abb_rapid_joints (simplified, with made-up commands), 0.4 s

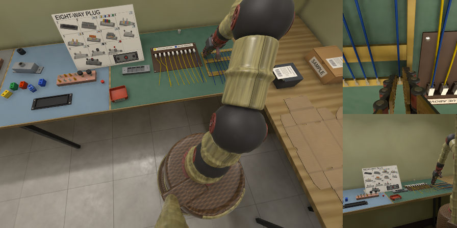R joints 39 9 39 86 27 22 -45, 586 -394 34, 44 -14 -89, 31 95 0, 10. Torso joints 29. Base. Camera 29 159 737, 37 -20 -91, -47 -88 0
MoveAbsJ [39.4,8.8,39.4,85.5,27.3,22.3,-44.5], v10, fine, tool0;
g_MoveTo 10.0;
Set_torso [29.1];
Set_base [0.0,0.0,0.0];

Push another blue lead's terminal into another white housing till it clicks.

MoveAbsJ [39.9,9.0,39.5,85.1,27.6,22.5,-45.2], v20, fine, tool0;
